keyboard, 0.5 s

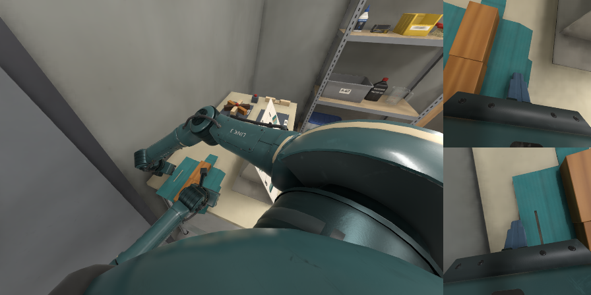R -244 581 449, 16 87 47, 91 4 -41, 0. L -46 587 327, 21 81 55, 91 4 -40, 0. Base. Head -42 44. Camera 604, 0 69 72, 100 0 0

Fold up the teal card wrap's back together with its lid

R> d12 r36 s5
